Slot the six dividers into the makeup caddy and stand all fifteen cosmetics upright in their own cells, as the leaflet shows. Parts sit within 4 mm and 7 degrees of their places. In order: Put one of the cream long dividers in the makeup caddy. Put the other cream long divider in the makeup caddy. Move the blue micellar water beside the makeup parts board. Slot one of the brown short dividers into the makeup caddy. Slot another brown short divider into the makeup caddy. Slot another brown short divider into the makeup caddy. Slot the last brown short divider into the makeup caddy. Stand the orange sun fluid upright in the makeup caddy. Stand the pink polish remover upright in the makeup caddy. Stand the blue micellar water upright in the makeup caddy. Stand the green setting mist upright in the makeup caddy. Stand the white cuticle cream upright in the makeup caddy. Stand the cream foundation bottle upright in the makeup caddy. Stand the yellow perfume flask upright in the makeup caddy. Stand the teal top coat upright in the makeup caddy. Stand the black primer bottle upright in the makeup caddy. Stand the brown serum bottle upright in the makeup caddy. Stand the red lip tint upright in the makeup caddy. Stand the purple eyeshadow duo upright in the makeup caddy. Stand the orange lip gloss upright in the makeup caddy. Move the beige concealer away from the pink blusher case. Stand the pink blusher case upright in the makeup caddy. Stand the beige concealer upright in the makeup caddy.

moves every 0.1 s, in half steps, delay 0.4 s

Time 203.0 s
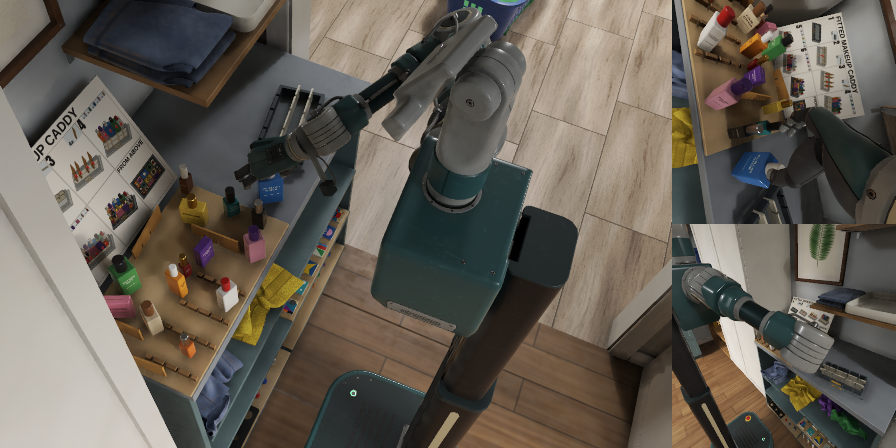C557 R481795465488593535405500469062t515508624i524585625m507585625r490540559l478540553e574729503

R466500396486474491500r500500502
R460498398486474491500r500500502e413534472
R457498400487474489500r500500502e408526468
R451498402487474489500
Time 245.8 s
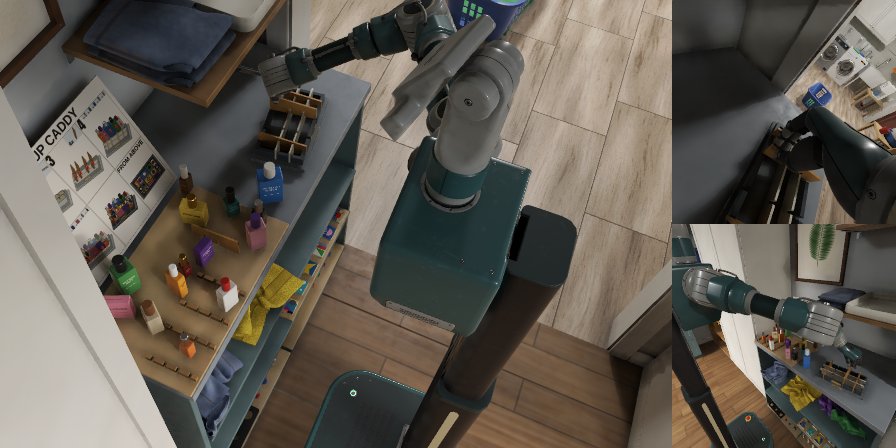C557 R484809538493600507518494598000t515539625i524555625m507553626r490541559l479541554e556723506

R500518497
R502510496
R502504496
hold
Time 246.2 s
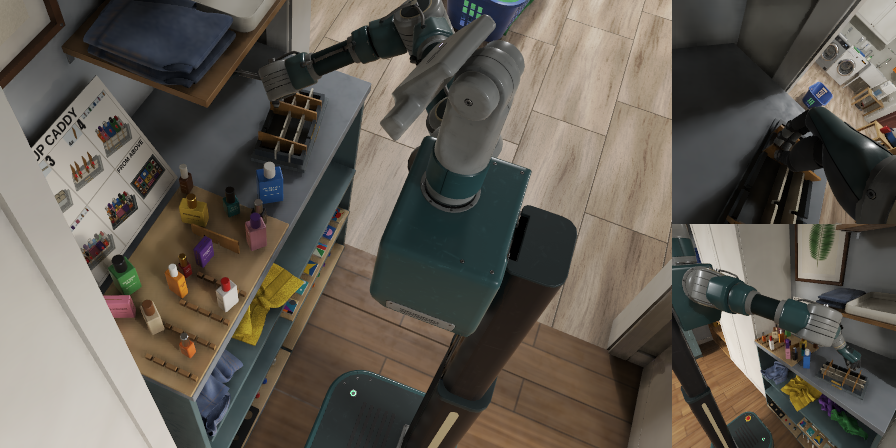C557 R484813538493600507518494598000t515539625i524555625m507553626r490541559l479541554e555724505

hold
R502500499t500504499i500499500m500498499
R502498499t500499500i500500501m500500501
Ri500501500m500501500
R500494497500498500500t500498500i500502500m500502500
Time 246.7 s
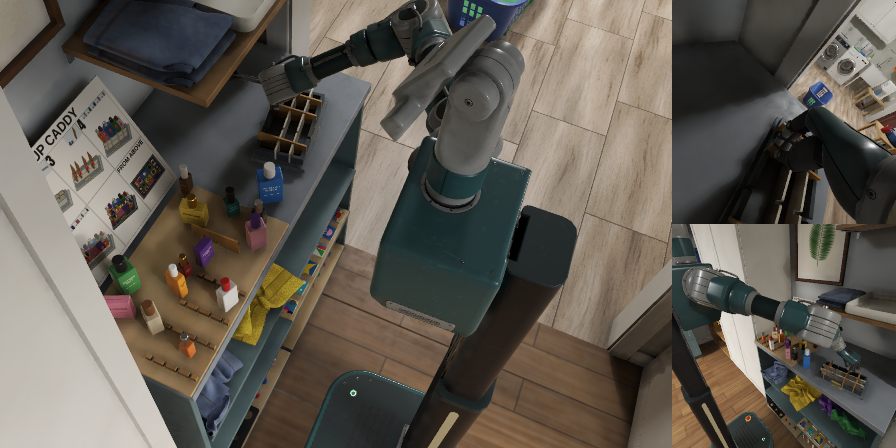C557 R484814538493600507518494598000t515539625i524555625m507553626r490541559l479541554e555725505

R501486492500492500500t500498500i500503499m500502499
R502474486501484502500t500497500i500503500m500503500
R505468479503474500500t500493500i500507500m500508500r500500502l500500502
R506468474503464500500t500495499m500507499r500498503
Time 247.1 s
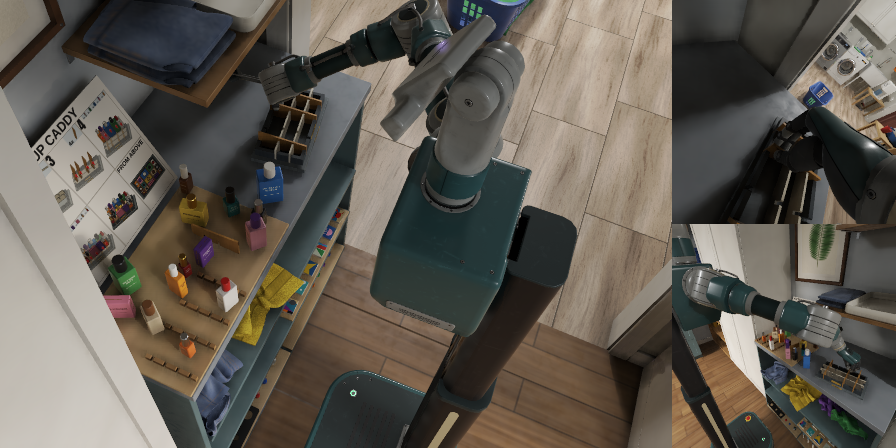C557 R484814538493600507518494598003t515537625i524555626m507554627r490541559l479541554e555725505

R504466468504454502500i500503500r500498503l500500503
R503464460502448503500m500501500r500499503
R503462453502444503500
R501460450502442503500r500500502l500500501
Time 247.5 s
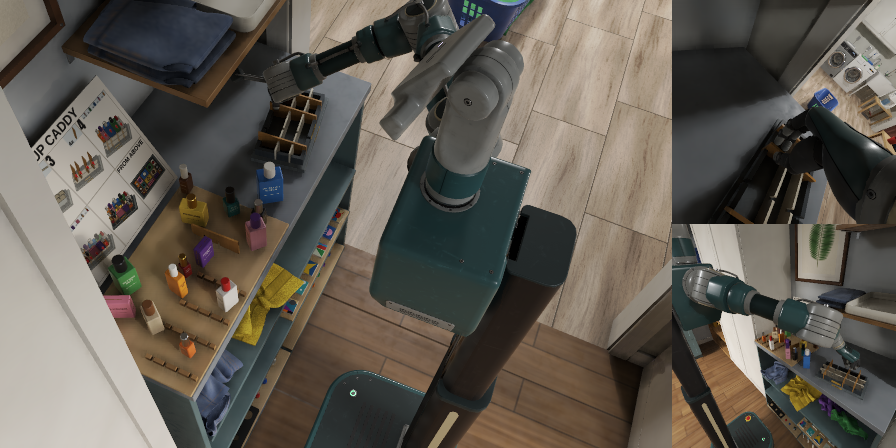C557 R485810536492599507507494600010t515534625i524559626m507558626r490541560l478541554e559722506

R499458444504442505500r500500502
R496458436504442505500l500499501
R492456421502442503500
R487454411501442504500r500501501
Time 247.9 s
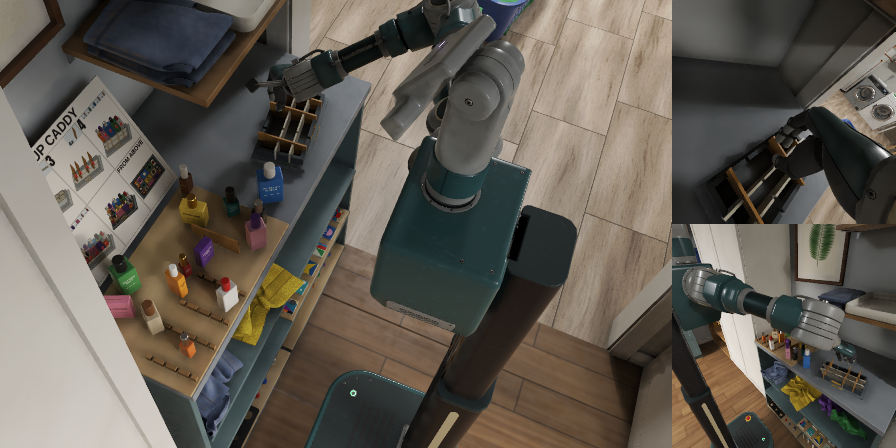C557 R485803528489599506472492596017t515531624i524563626m507563626r490540563l478541557e570717506

R482456400501442504500l501499501
R480462394499442506500
R478472392499442506500
R479480396499442506500l500499501
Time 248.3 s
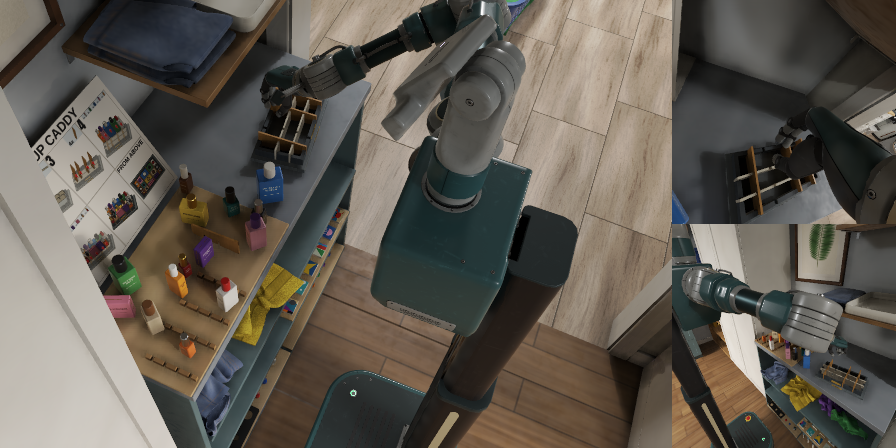C557 R484795515485599502435488575017t515531624i524562626m507563626r490539565l478540558e580711506

R480490401499442506500
R481498405498442504500e476502508
R481506410498442504500e466504507
R482508417496442505500e459504508
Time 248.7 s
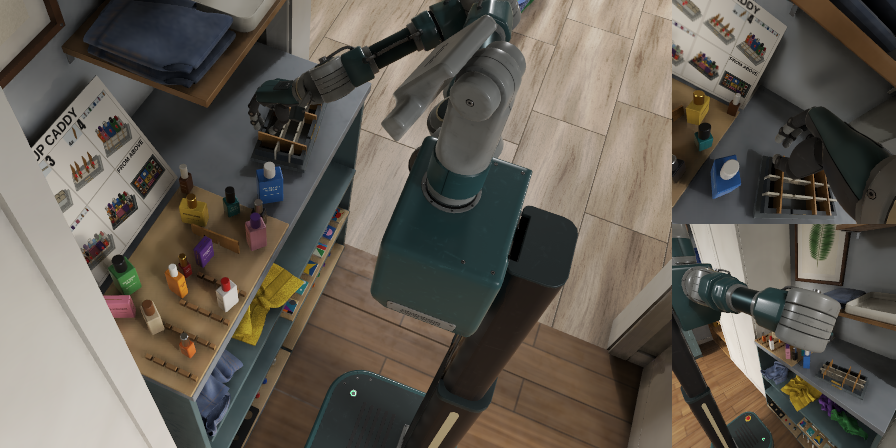C557 R480787494482598496411486542017t515531624i524562626m507563626r490540566l479539559e583709505

R486514429497448502500e454500508
R487514441498454504500e449494508
R487516448498458504500e447494506
R486518453498460504500e452508502
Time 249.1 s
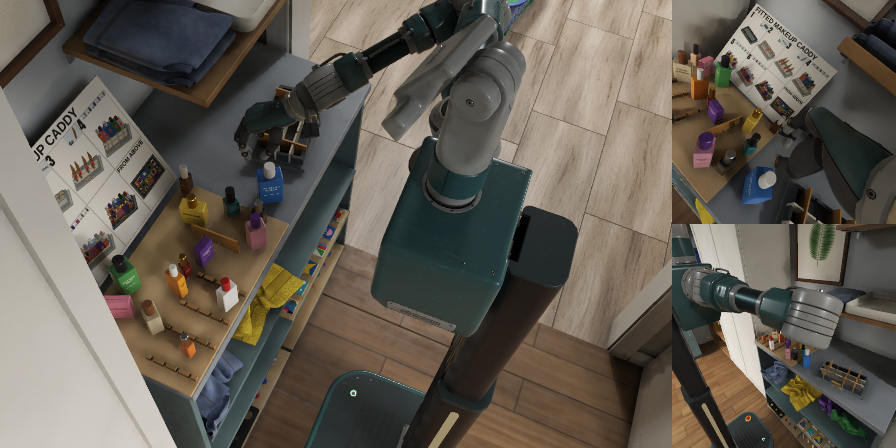C557 R475786474483598488401483502017t515531624i524562626m507562626r490540566l478539560e578710506

R487520458498462501500e460526499
R488522457498462501500
R483528453497454502500
R479538451495446504500
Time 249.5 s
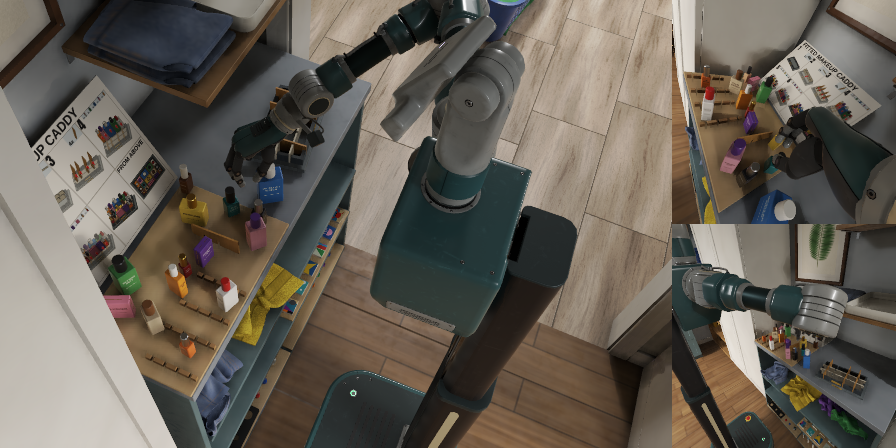C557 R472789461486597480407481469017t515531624i524562626m507562626r490540566l478539560e568710508

R476544453495444504500
R478546459497448502500
R481546467497454502500
R484544475497462502500
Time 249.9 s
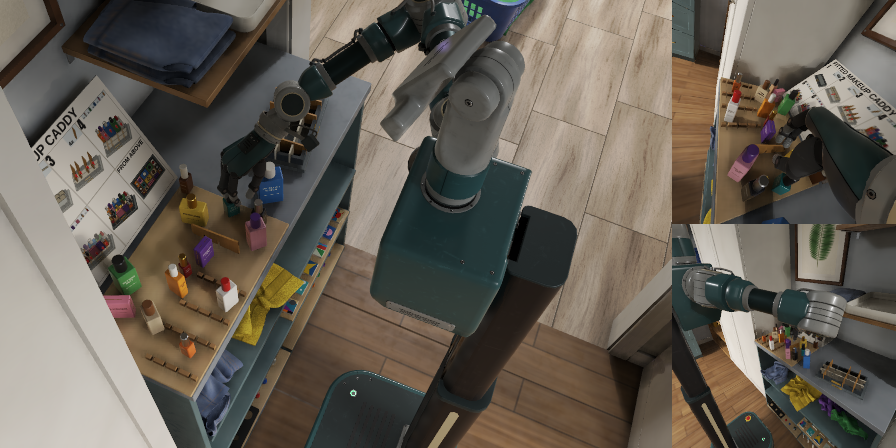C557 R469795453492597475420479444017t515531624i524562626m507562626r490540566l478539560e558717507

R490540483498474501500e454530477
R495532489500484500500
R499518496500492500500
R500506497
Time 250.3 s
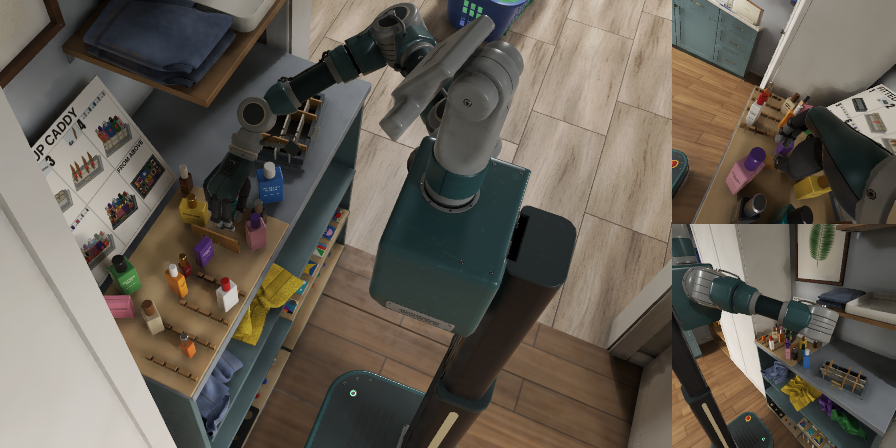C557 R464805444502595470449475417017t515531624i524562626m507562626r490540566l478539560e541732500

hold
hold
hold
hold
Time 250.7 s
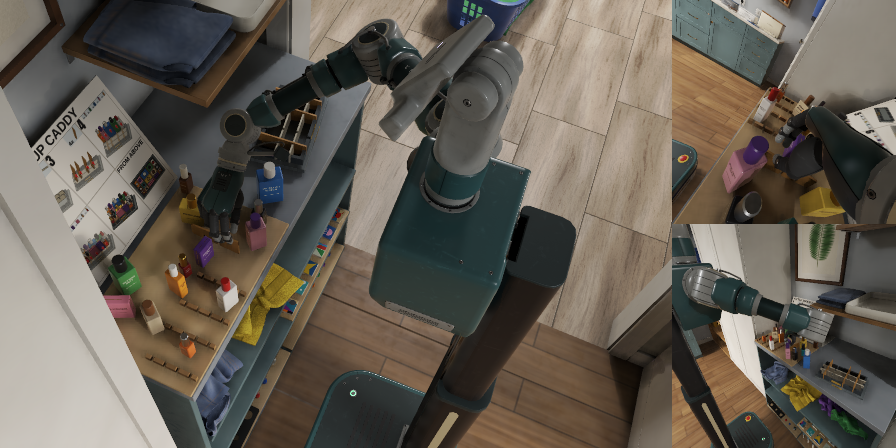C557 R463811442505595470458474413017t515531624i524562626m507562626r490540566l478539560e537734498

hold
R502498499
hold
R503498500
R503498498
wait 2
R500500497502500499500
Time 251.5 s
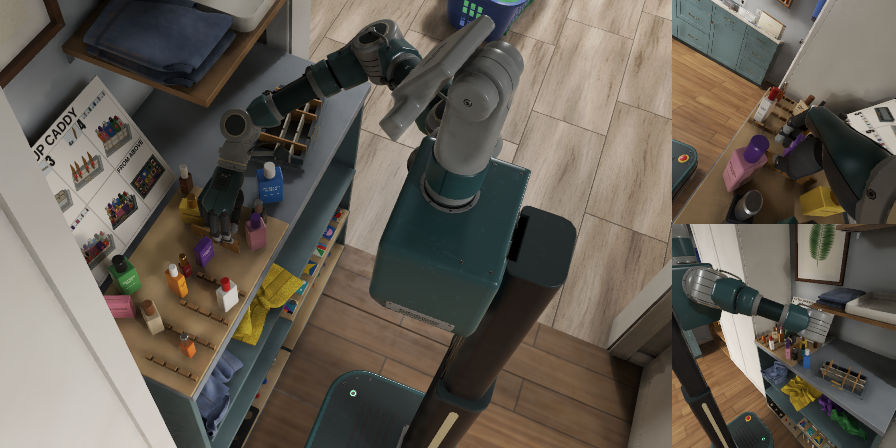C557 R463811443505595470458474413017t515531624i524562626m507562626r490540566l478539560e537734498

hold
R500498497
hold
hold
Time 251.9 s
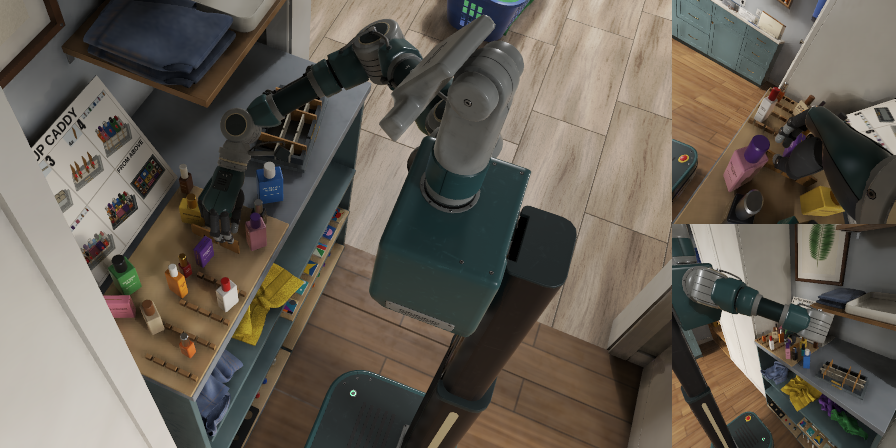C557 R464811443505595470458475413017t515531624i524562626m507562626r490540566l478539560e537734498

hold
R502508499
R502520499500500503500
R503532498
R502534496
R502526496
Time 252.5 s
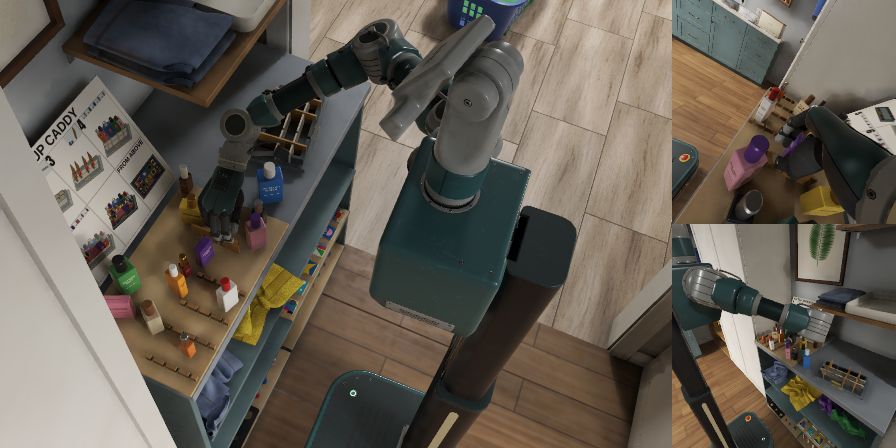C557 R463811443505595470458475413017t515531624i524562626m507562626r490540566l478539560e537734498

R500514497
hold
hold
hold
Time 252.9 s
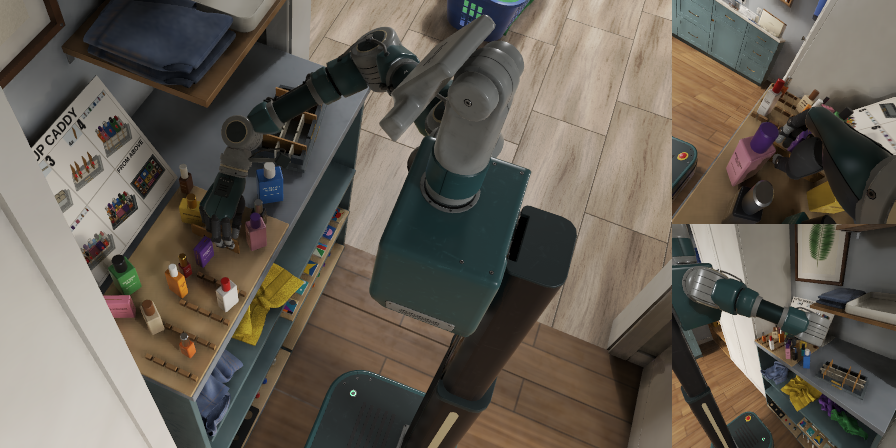C557 R464818443505595470459474413017t515531624i524562626m507562626r490540566l478539560e537738496

Rt500504500i500495500m500494499
hold
Rt500504500i500494500m500494500
Rt500504500i500494500m500495500
Rt500504500i500494500m500495500
Rt500504500i500494500m500495500
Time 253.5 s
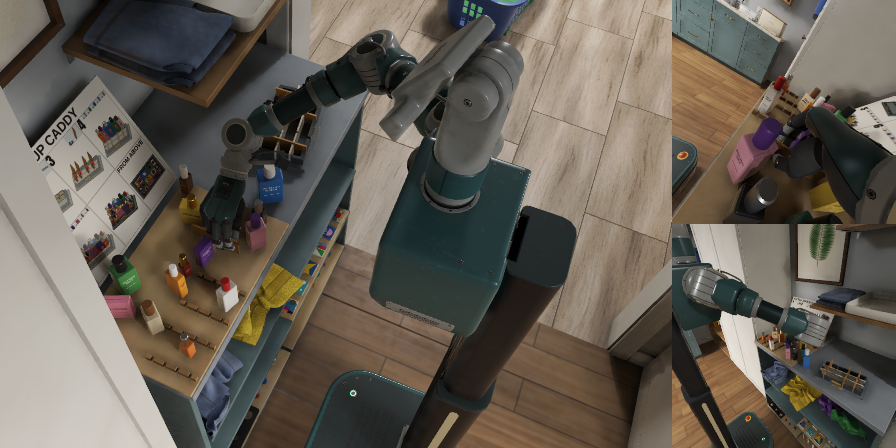C557 R464818443504595470459474413013t515532624i524560626m507560625r490540566l478539560e536739496

Rt501500500i499498499m499499500
Rt501505498i499497498m499498498r500500499l501501499
Rt501506498i498497498r500500497l501500497
R500498497t501509498i500499499m500496499
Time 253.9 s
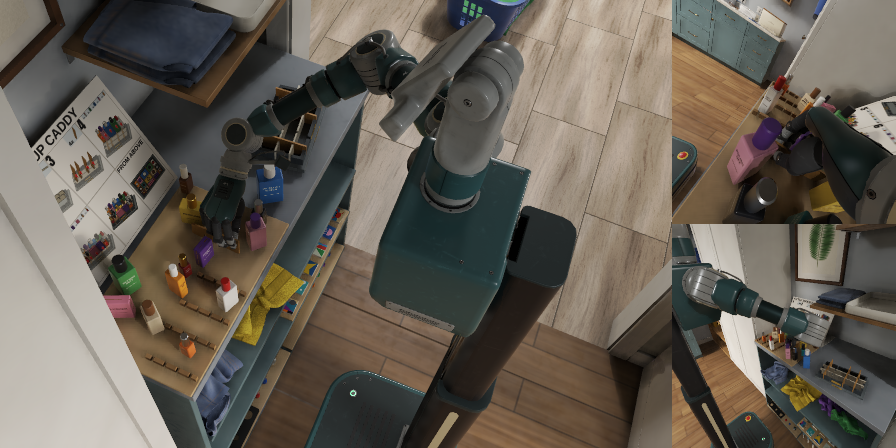C557 R464818443504595470459474413003t515536624i524554626m507554625r490540566l478539560e536739496

R502492496t501508498m500496499r500500497l500500497
R502486496r500500497
R502482499l500501498
R502478499
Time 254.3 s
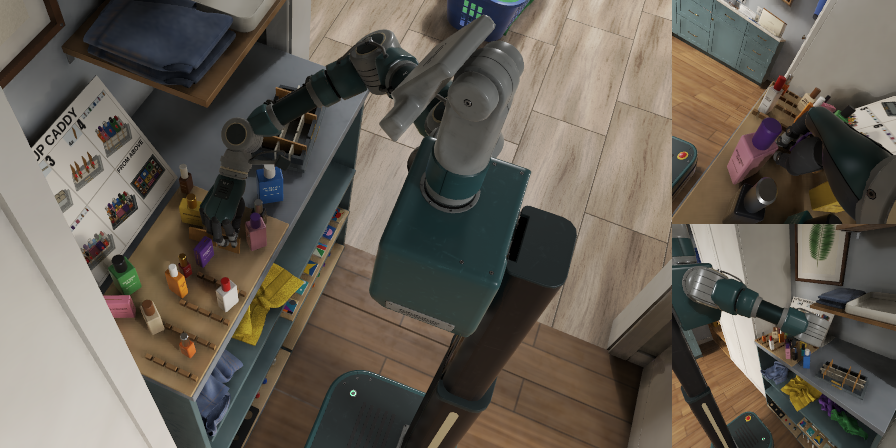C557 R464818443504595470459474413001t514536624i523550625m506553625r490540564l479539558e536739496

R500480497r500501498l500501498
R500490497e495490504
hold
hold
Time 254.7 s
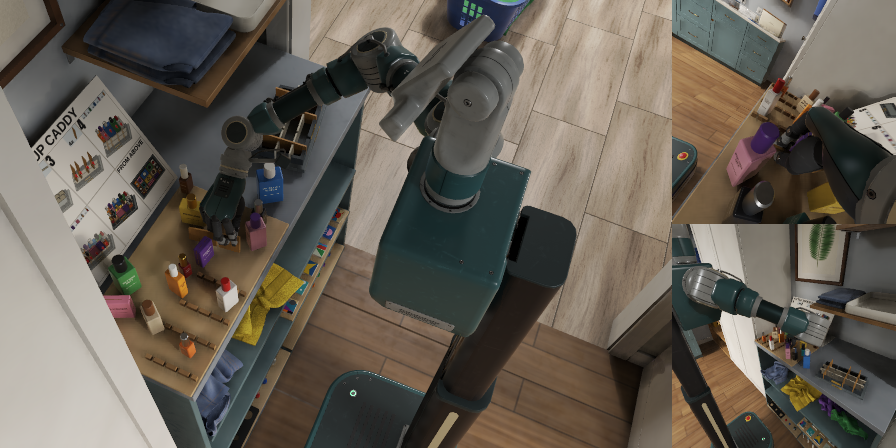C557 R464816443504595470459474413000t514536625i523550625m506552626r490540561l479540555e537737497

hold
R502482496
R502464496500502500500
R508442494502512499500
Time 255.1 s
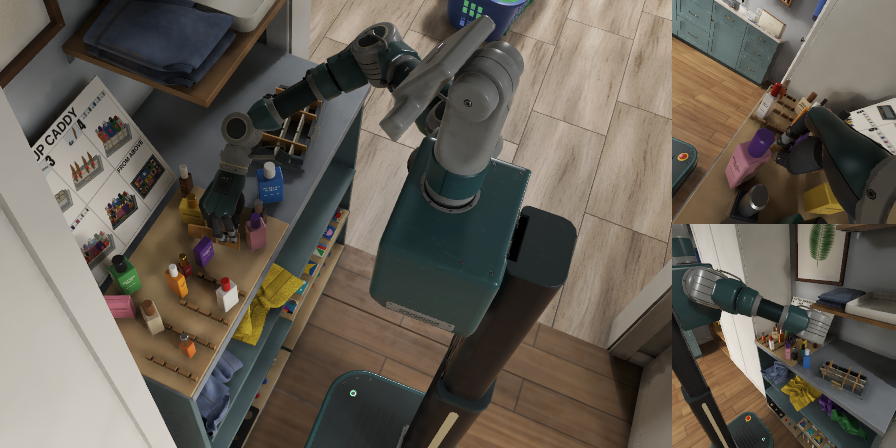C557 R464814443504595470458474413000t514536625i523550625m506552626r490541560l478540554e537735498

R515430494503524498500
R524422492505538496500
R529422492505548496500e561430530
R528428494503550498500e558426525
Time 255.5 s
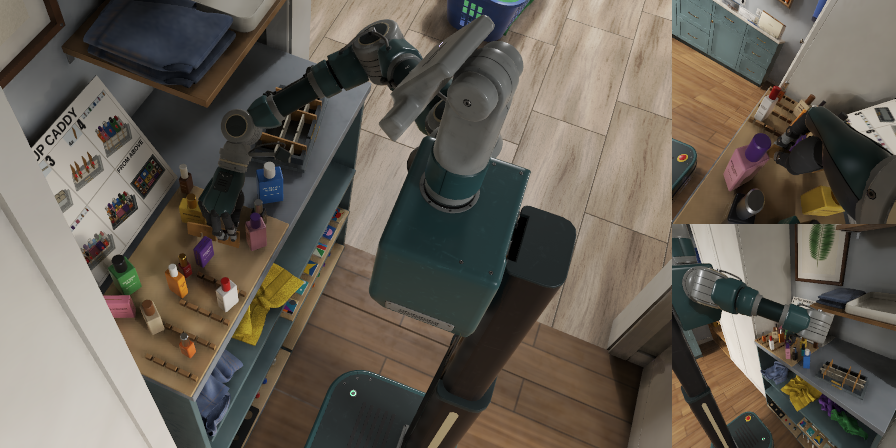C557 R464811443504595470458474413000t514536625i523550625m506552626r490541560l478540554e538734499

R528434497502548496500e551424520
R528442504502546496500e548434512
R527448510501544494500e555452507
R528454514501542494500e566482502
